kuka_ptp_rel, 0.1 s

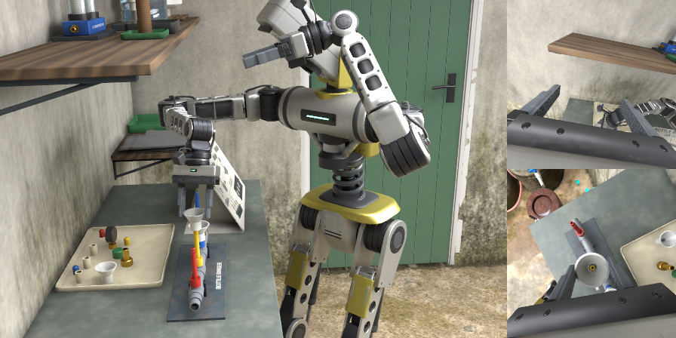R joints 87 44 -86 112 -104 77 39, 467 -116 993, 30 18 -94, 51 -86 0, 56. L joints 90 31 -29 115 -108 85 29, 431 59 1381, 68 -68 -28, -71 -70 -5, 110. Torso joints 434. Base. Camera 1276 879 1529, -68 -66 -32, -69 73 -3

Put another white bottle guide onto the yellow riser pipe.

R: PTP_REL {A1 -1.67, A2 -0.04, A3 -0.88, A4 -0.21, A5 -1.95, A6 -1.44, A7 0.22}
R: GRIP(48.4)
